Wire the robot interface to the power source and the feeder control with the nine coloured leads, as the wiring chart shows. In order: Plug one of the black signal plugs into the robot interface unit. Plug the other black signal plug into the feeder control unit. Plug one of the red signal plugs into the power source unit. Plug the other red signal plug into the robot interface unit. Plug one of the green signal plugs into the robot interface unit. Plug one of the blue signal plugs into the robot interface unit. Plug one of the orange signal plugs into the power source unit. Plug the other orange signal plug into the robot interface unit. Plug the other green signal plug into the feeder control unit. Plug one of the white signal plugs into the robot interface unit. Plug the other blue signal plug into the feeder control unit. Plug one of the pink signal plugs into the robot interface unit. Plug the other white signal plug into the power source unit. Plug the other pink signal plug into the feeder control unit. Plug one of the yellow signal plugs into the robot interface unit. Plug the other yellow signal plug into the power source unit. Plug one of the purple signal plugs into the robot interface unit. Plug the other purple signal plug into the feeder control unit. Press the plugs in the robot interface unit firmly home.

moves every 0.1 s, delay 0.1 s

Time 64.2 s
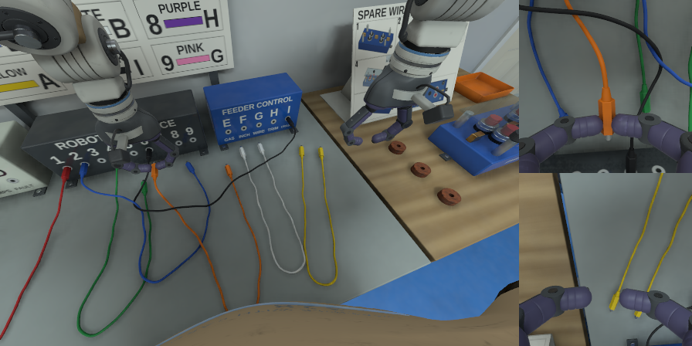C554 R555570323500600500402500482022t500480630i500519630e600490294 L443584316498600500405498470006t500513630i500490630e411498278

L444499483499499502500e465498478
L444499483t500491495i500513492e468500477
L444499484499500502500i500514492
L444499484499499502500t500490494i500515491
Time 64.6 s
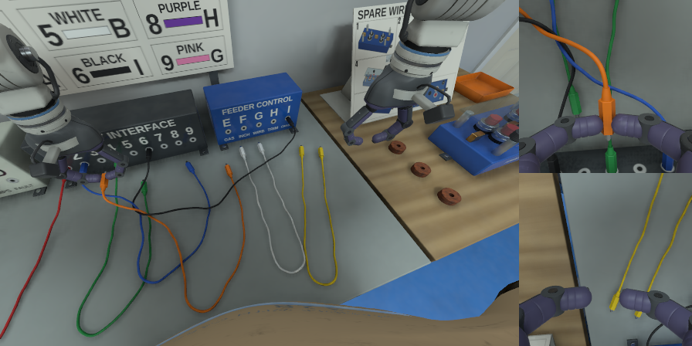C554 R555570323500600500402500482022t500480630i500519630e600490294 L419584309496600499405496469006t500513630i500490631e394497268

L445499484499499502500
L445499484499499502500t500489493i500516489
L444498484e480504477
L444499483500499503500t500488493i500518488
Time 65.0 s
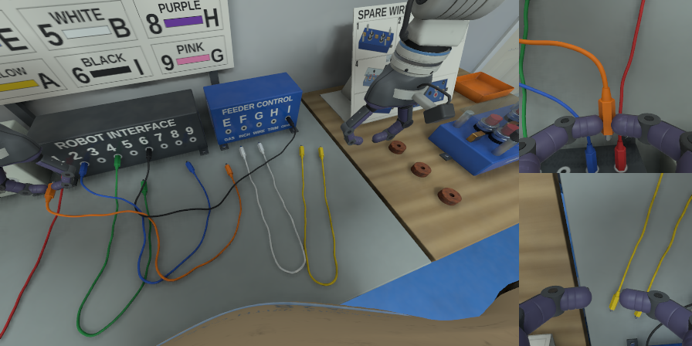C554 R555569323500600500402500482022t500480630i500519630e600490294 L396584303495600498405494468006t500513630i500490631e382499257

L444499484
L447501487499500503500t500487492i500519487
L454510498i500520486
L466519512499499503500
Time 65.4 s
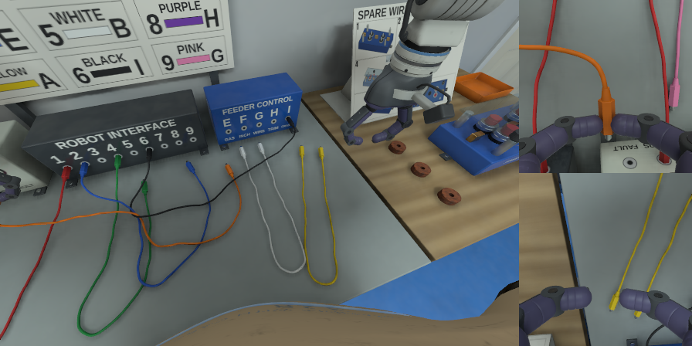C554 R555569323500600500402500482022t500480630i500519630e600490294 L373585298493600497406492468006t500513630i500490631e375502248

L479520520t500486491i500521485
L489515520
L497507512t500485490i500523484
L500501505
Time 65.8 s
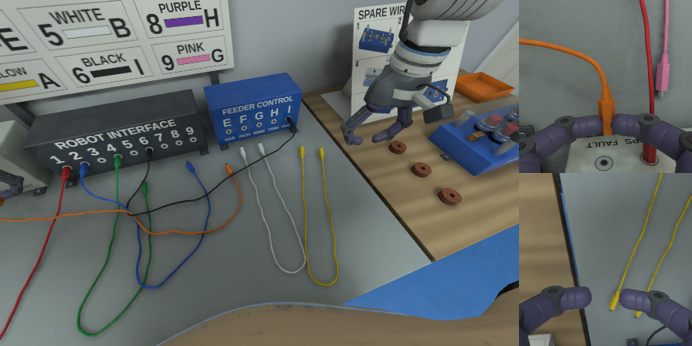C554 R555570323500600500402500482022t500480630i500519630e600490294 L364593304491600496406490467006t500513630i500490631e376507255

Lt500485489i500524482
hold
Lt500484488i500525480
hold
L502498499t500483487i500526479
L503498499
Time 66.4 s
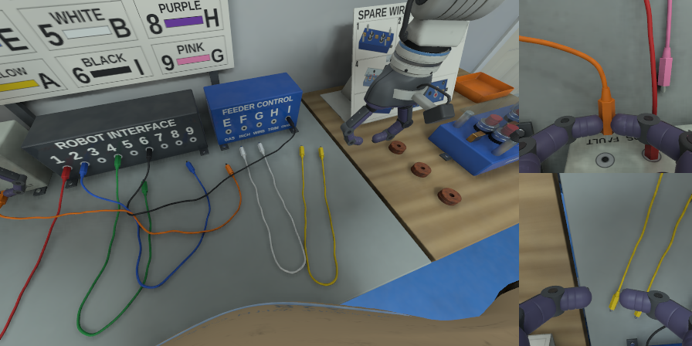C554 R555569323500600500402500482022t500480630i500519630e600490294 L364593305491599496406490467006t500513630i500490631e377507256

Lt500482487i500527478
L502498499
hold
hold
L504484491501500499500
